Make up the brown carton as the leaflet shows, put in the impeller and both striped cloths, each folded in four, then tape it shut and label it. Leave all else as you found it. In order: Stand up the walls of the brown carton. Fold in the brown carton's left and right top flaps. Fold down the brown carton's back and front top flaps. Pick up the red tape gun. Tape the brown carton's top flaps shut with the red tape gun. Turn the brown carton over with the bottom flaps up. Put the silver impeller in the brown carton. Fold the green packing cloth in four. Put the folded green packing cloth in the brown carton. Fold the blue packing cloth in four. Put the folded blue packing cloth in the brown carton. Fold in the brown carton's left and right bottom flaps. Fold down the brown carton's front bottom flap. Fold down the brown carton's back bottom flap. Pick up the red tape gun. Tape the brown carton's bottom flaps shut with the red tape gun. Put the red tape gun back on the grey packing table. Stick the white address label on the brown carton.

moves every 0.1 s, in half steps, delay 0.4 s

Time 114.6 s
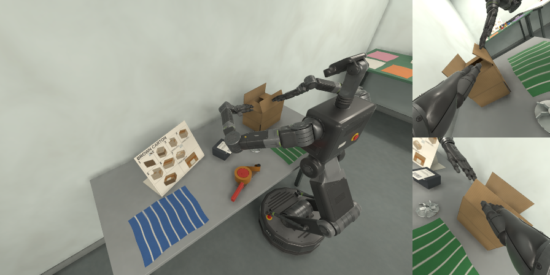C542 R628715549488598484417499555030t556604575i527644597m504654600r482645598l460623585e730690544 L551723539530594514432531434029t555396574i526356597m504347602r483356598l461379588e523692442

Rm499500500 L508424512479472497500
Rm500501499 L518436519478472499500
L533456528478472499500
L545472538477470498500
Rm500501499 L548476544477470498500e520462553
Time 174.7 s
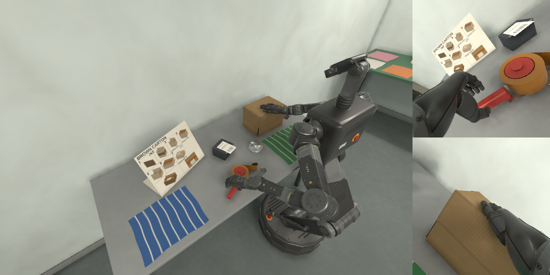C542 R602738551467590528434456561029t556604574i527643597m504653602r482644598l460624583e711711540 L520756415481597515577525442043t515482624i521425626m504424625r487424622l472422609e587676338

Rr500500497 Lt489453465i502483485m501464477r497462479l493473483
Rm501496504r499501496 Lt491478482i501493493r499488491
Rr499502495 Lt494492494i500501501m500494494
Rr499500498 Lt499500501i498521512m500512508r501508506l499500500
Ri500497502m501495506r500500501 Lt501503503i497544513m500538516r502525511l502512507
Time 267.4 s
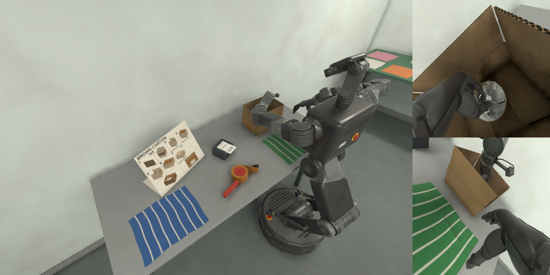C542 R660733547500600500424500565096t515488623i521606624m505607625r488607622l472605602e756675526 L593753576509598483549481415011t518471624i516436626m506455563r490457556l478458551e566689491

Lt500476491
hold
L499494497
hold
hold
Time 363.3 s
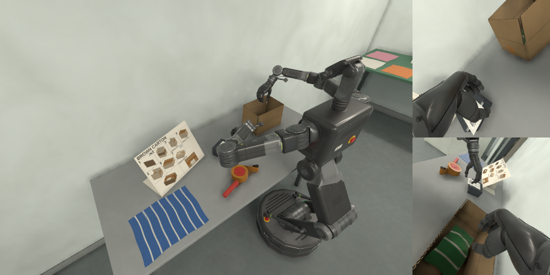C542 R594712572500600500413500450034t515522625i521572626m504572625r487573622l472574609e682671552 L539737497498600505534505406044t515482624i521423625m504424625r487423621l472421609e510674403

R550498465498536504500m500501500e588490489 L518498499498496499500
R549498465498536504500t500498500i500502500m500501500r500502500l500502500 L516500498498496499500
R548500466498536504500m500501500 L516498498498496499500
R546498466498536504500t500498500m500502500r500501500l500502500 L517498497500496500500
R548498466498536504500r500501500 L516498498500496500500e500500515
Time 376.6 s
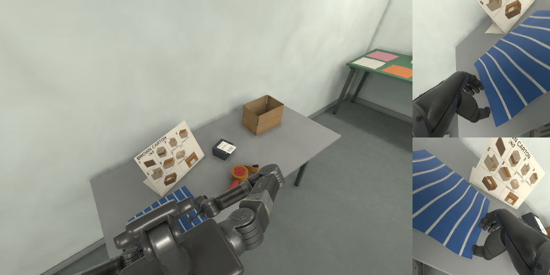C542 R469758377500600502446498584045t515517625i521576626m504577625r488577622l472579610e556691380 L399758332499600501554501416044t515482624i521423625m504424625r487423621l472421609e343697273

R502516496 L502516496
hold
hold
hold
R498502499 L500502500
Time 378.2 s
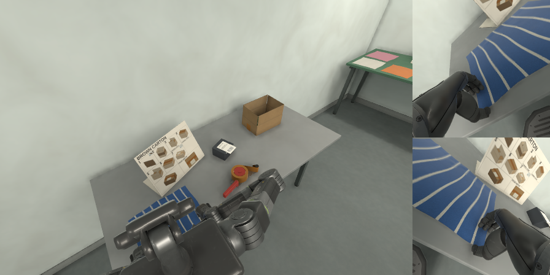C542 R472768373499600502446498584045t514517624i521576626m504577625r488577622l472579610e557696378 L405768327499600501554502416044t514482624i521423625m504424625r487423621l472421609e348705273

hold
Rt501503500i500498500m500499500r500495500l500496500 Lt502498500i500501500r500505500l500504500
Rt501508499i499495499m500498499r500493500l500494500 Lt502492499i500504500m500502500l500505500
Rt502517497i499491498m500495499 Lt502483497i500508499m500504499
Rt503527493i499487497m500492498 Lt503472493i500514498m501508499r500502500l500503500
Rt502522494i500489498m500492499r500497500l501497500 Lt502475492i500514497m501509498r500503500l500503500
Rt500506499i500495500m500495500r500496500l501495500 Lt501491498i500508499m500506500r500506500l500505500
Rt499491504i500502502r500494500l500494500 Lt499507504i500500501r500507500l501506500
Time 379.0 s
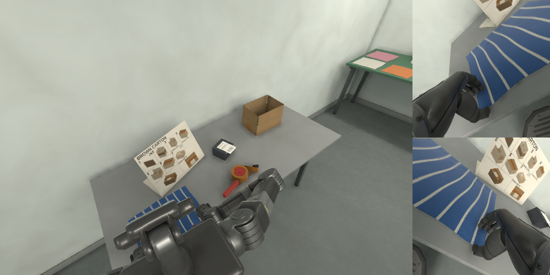C542 R472768372500600502446498584042t514518624i521574625m504577625r488573622l472575610e556695378 L405768327500600501554501416042t514481624i521424625m504424625r487426622l472424609e348705274

Rr500495500l500495500 Lt499512505i500497501l501506500
Rt499490503i500504501m500501501r500499500l500499500 Lt499512504i500495501m500499501r500501500l500501500
Rt499490502i501506501m500503501r500505500l500505500 Lt499512502i500493501m500496501r500496500l500496500
Rt499488502i501507501m500504501r500507500l500508500 L498500499500500500500t499512502i500492502m500495502r500493500l500493500
Rt499489502i500506501r500506500 Lt499511502
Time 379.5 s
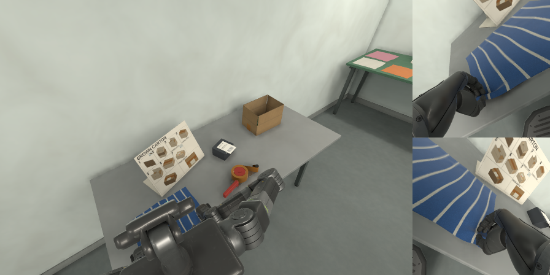C542 R472769373499600502446498584010t516539620i520562624m504568624r488567622l473568610e556696378 L405768327499600501554502416007t517457619i521438623m504433624r487433622l472431609e348705274

Rt500490501 Lt500509501i500495501m500496501l500497500
Rt500491501m500502500 Lt500507501
Rt500492501m500501500 Li501497500m500497500
Rt500496501i500499500r500498500l500498500 Lt500502500i500499500m500499500r500502500l500502500
Rt500506500i500496499m500498500r500494500l500494500 L500504500t500495500i500504500m500502500r500506500l500506500
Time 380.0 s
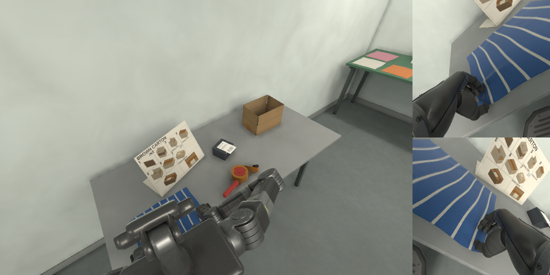C542 R472768373499600502446498584028t515527624i521570625m504571625r488571622l472573610e556696378 L405768327499600502554502416029t515474624i521430625m504430625r487429622l473427609e348705273

Rt501514497i500492498m500496499 Lt501487497i500508498m500504499
Rt500501500i501500500m500498500r500501500l500501500 Lt502477494i500512497m500506498
Ri500503501 Lt500502500i500499500m500501500r500497500l500497500
Rt500492502 Lt499511503i500494502m500499502r500496500l500496500
Rt500493501 Li500492502m500497502
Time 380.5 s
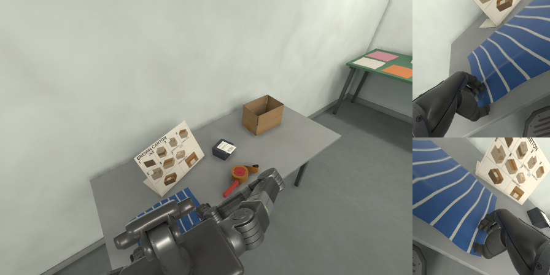C542 R472768372499600502446498584033t515523624i521570625m504572625r488570622l472572610e556695378 L405768327499600502554502416034t515478624i521428625m504428625r487431622l472429609e348705273

Rt500499501i500498500r500495500l500496500 Lt500503501i500497501m500498501r500503500l500503500
Rt501508499i500494499m500497500r500493500l500494500 Lt500496500i500503500m499500500r500506500l500506500
Rt501515497i500491498m500496499 Lt501491498i500506499m500502499
Rt501515496i500492498m500495499l500496500
Rt501511497i500494499m500495499r500497500l500496500 Lt501488497i500506499m500504500r500502500l500502500
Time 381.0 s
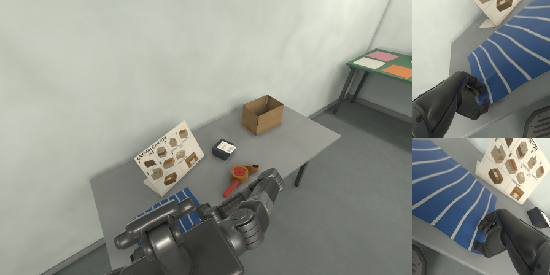C542 R472768373499600502446498584028t515526624i521570626m504570625r488571622l472572610e556695378 L405768327499600502554502416026t515472624i521431625m504432625r487430622l472428609e348705274

Rt500502500i500498500m500497500 Lm500503500
Ri500499500r500497500l500497500 Lt500492498i500505499m500503500
Rt499496502r500497500l500497500 Lt501491497i500506498m500504499r500502500l500502500
Rt500498501m500499500r500497500 Lt501491497i500507498m500504499r500503500l500503500
Lt500494498m500504500r500503500
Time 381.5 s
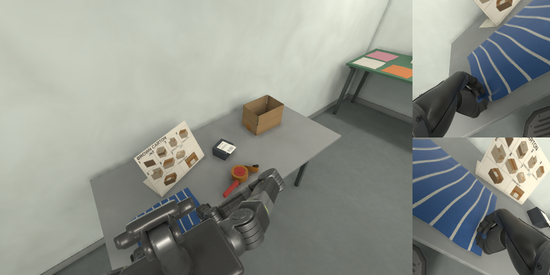C542 R472769373499600502446498584005t516542620i521559624m504564624r488563622l472565610e556696378 L405768327499600502554502416013t516463622i521437624m504433624r487436622l472434609e348705274

Rt500504499i500498500m500498500l501499500 Lt501491497i499507499m500504500l500502500
Rt501514494i500492498m500495499r500499500 Lt502482491i499512496m500506498r500502500l500502500
Rt503524488i499486495m500492497l500499500 L498500499t502479490i499514495m500507498r500502500l500502500
Rt503521489m500492497r500498500l500498500 L498500499t503478489i499515494r500502500l501502500
Rt500488505i500504502m500503502r500497500l500497500 Lm501506498r500502500l501502500
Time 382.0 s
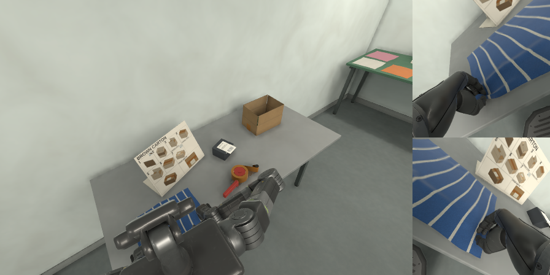C542 R472768373499600502446498584006t516540622i521558624m504563624r488559622l472561610e556696378 L405768327499600502554502416001t517456620i521441623m504438624r487440622l472438609e348705274

R499498502t500489506i501500502m500501503r500494500l500494500 Lt503478488i499517494m501507498r500502500l500502500
Rt500492505r500494500l500494500 Lr500502500l500502500
Rt500500502i501497501m500497501r500494500l500494499 Lt503477488r500502500
Rt500503501i500496501m500496501r500495499l500495499 Li500518493m500507497r500502500l500502500
Rt500504501i500495500m500496501 Lt503476487
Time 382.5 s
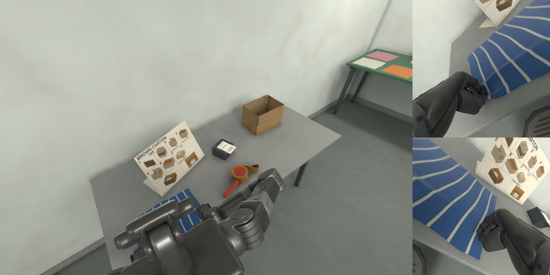C542 R472769372499600502446498584000t515548619i520557624m504556623r488556622l472558610e556696378 L405768327499600502554502416000t516455621i520441624m504441624r487443622l473441609e348705273

Rt500505500i500493498m500495500 Li501519493r500501500
R500502500t500506499m500494499r500499500 Lm501507497
Rm500494499 Lt503475487
Rt502514495i499492497m500497498 Lm501508497r500501500l500501500
Rt503527488i498485494m500495496
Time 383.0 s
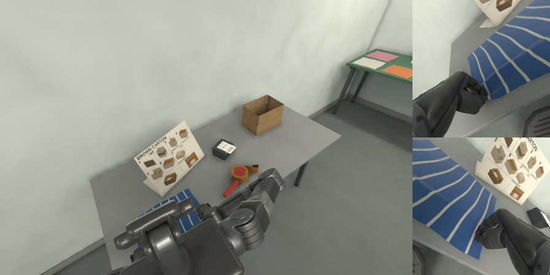C542 R472768373499600502446498584000t515542625i521553626m504554626r487548621l472550609e556695378 L405768327499600502554502416000t515455621i519441625m504443624r487446622l472444609e348705273

R500498500t505537480i497479490m501492494 Lt502474486
R500492500502502501500t505534481m501492495 Li498519492
R500486500502504501500t505530483
R500484500502506501500
R500488500t505522488i497485493m501493496r500502500l500501501
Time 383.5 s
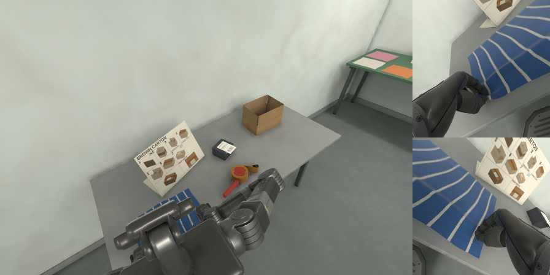C542 R472768373499600502446498584000t515545624i523551626m504550625r487547621l472549609e556695378 L405768327499600502554502416000t517455622i522441625m505443624r487447622l472445609e348705273

R499494497t503508496i498493496m501497498r500503500l500503501
R501498494t501489501i498505500m500506500r500510501l500509500
R501498494t500488502i497508501m500501500r500505500l500505500
R503500495t502485503i500508501m500505501r500507500l500506500
R503500495t502488503i501506502m500503501r500502500l501502500
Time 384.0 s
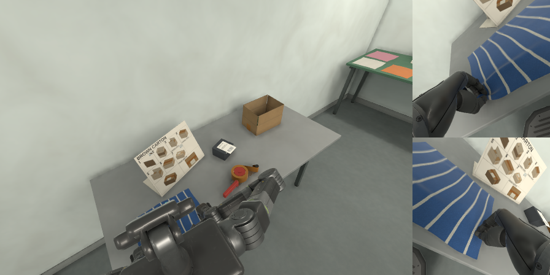C542 R472766372499600503448497586000t514551623i524549625m504551625r487547621l472550609e556695378 L405768327499600502554502416000t518455622i524442625m505443624r487447622l472445609e348705273

R503500495t501483503i501511502m500509501r500507500l500506500
R503498495t500494501i500504501m500502500r500502500l500502500
R503498495t500493500i499506500m500506500r500506500l500507500
R503498495t501498500i499501500m500501500r500502500l500502500
R503498495t501494500i499506499m500506500r500507500l500507500
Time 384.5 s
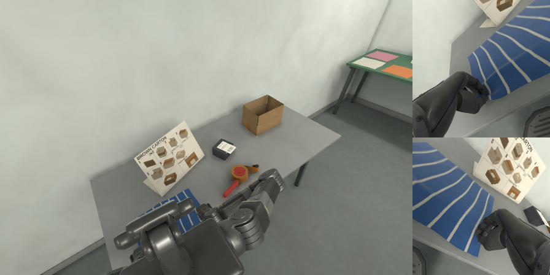C542 R473766371499600503448497586000t514541623i522555625m504556625r487557622l472558609e557696378 L405768327499600502554502416000t518455622i524442625m505443624r487447622l472445609e348705273

R503498495t501499501i499501500m500501500r500501500l500502500
R503498495t500494501i499506500m500506500r500506500l500506500
R503500495t500490500i500510500m500510500r500510500l500510500
Rt500489500i500511500m500511500r500511500l500511500
hold
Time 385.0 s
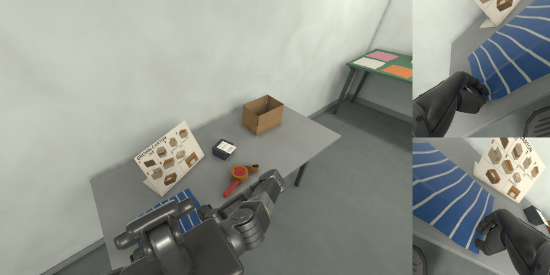C542 R473765370499600503448497586016t515531624i522562626m504563625r487563622l472565610e557696377 L405768327499600502554502416000t518455622i524442625m505443624r487447622l472445609e348705273

R500502500
hold
R500504500
R497504501
R497506501
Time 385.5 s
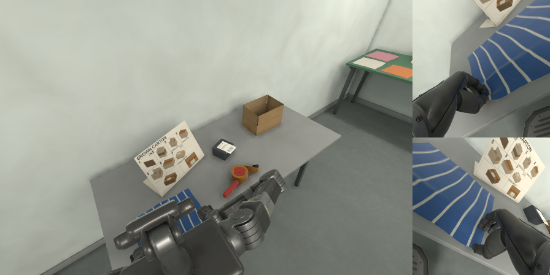C542 R474765369499600503448497586040t515519625i521575626m504575626r487575622l472577610e558696377 L405768327499600502554502416000t518455622i524442625m505443624r487447622l472445609e348705273

R499508502
R500508500
R500508500
R500506500
R499506502
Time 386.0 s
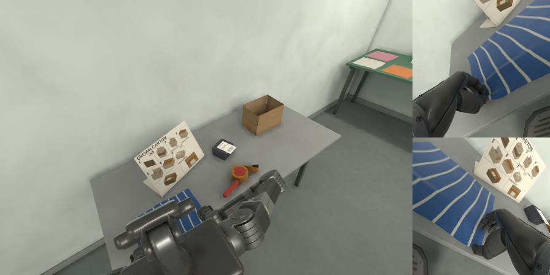C542 R474767369499600503448497586042t515518625i521575626m504576626r487576622l472578610e557697377 L405768327499600502554502416000t518455622i524442625m505443624r487447622l472445609e348705273

hold
hold
R499506502t501502500i500498500m500498500r500498500
Rt500503500i500497500m500497500r500497500l500499500
Rt501510499i500495499m500498499r500493500l500493500
R498506504500500500500t502520496i500490498m500496499
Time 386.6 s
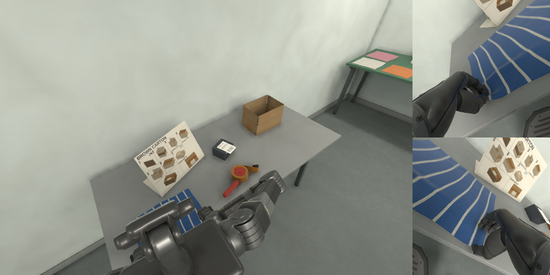C542 R474768369499600503448497586042t515518625i521575626m504576626r487576622l472578610e557697376 L405768327499600502554502416000t518455622i524441625m505443624r487447622l472445609e348705273

Rt503531491i500486496m500493498r500496500l501494500
Rt503525492i500488497m500493498r500497500l501496500
R499502502t501511497m500494499r500496500l500495500
Rt500498502i500498501m500497501r500495500l500495500
R499500502t499494503i500500501r500495500
Rt499493503l500497500
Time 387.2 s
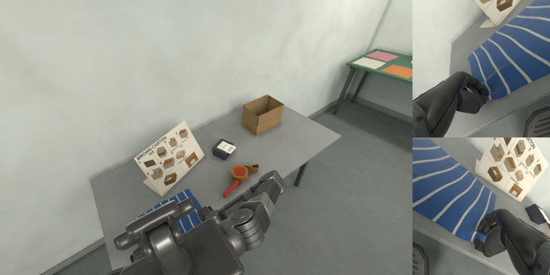C542 R474769369499600502448498586015t516537621i521564624m504570624r487569622l472571610e557697377 L405768327499600502554502416000t518455622i524442625m505443624r487447622l472445609e348705273

R499502502t499493503i500502501m500501501r500499500l500499500
R499502502502500501500t499490503i500505501r500503500l500502500
Rt499489503i500507502m500502502r500504500l500504500
Rt499489503r500504500l500504500
Rt499489502i500504501m500502501
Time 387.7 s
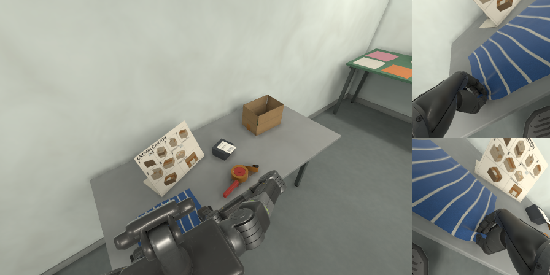C542 R474769369499600503448497586006t516541621i521559623m504564624r487562622l472565610e557697377 L405768327499600502554502416000t518455622i524442625m505443624r487447622l472445609e348705273

Rt500489502
Rt500489502
Rt500489502i500499500m500502500
Rt500490502i500499500
Rt500490502m500501500
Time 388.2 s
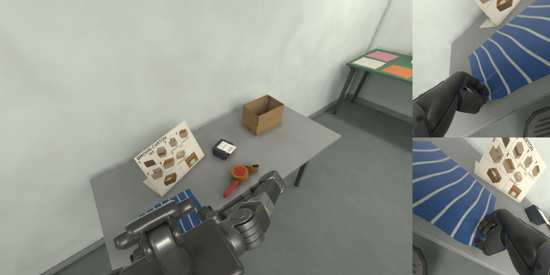C542 R473768369498600504448496585018t515533623i521566625m504565625r487567622l472568610e557698377 L405768327499600502554502416000t518455622i524441625m505443624r487447622l472445609e348705273

Rm500499500
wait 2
R503508499502500501500r500499500l500499500
R503508499504500502500t501500500i500499500r500495500l500496500
Rt501509498i500495499m500498499r500494500l500494500
Rt502517495i500491497m500496498
R501506503502502501500t503526491i499487496m500493498
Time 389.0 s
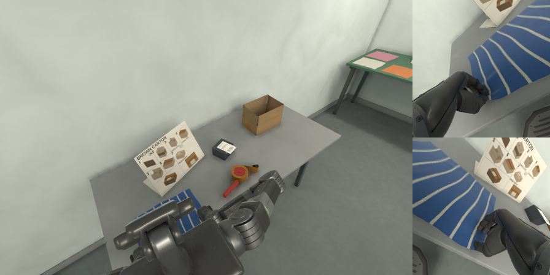C542 R473768370498600503448496585024t515527624i521566625m504567625r487567622l472569610e557697377 L405768327499600502554502416000t518455622i524442625m505443624r487447622l472445609e348705273

R498504504i499490497r500499500
R496500503504500502500t502518491i500489496m500493498r500498500l500498500
Rt502518491m500494498r500497500l500497500
Rt502516493r500497500
Rt502518492i499487496m501494499r500497500l500498500
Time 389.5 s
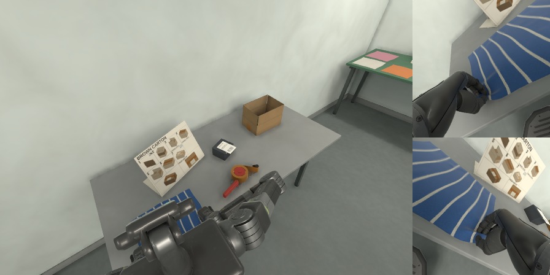C542 R474769369497600505449495586002t516543620i521557623m504562623r487561622l472563610e557698376 L405768327499600502554502416000t518455622i524442625m505443624r487447622l472445609e348705273

R499500502t502519491i499486495l500498500
Rt502520490i499485494m501493498r500498500l500498500
Rt502521489i498484494m500492497r500498500l500497500
R499500502r500498500
Ri499483494m500492497
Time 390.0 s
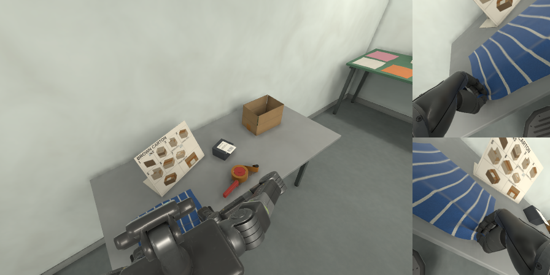C542 R473769370496600506449493585000t517545620i521558624m504559624r487557622l472559610e557698376 L405768327499600502554502416000t518455622i524442625m505443624r487447622l472445609e348705273

Rt503522489r500499500
R499500502i500483493m501492497r500499500l501499500
Rt502522489i497483493r500498500l501498500
Rt503522489i497482493m500493498
Rr500498500
R500500500i499481492l500499500
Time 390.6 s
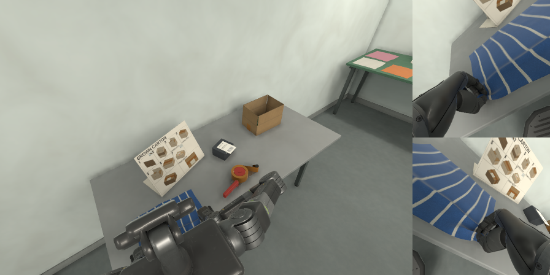C542 R473768370496600506449493585000t517545620i522557625m504557624r487554622l472556610e557698376 L405768327499600502554502416000t518455622i524442625m505443624r487447622l472445609e348705273

Rt503523488i497481492m501492497r500498500l500498500
Ri497480492
hold
Rt505524487i502479491r500499500
Rm501492496l500499500
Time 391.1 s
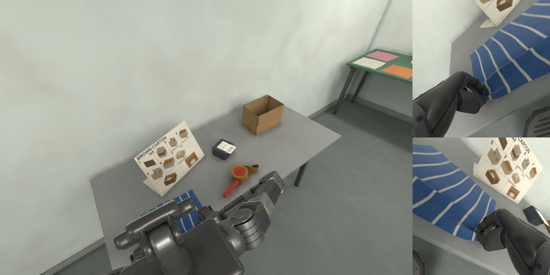C542 R473768370496600506449493585000t516547621i522557625m503554624r487552622l473554610e557698376 L405768327499600502554502416000t518455622i524442625m505443624r487447622l472445609e348705273

R501498503 L499498502
R500490504498502499500 L498488504498502499500
R499482506496504498500 L497480505496504498500
R497476505495506497500 L497472505496506498500
R496476507496506495500e491488513 L496470507496506498500r500501500
R492474510496504495500e489484517 L492468511495502497500
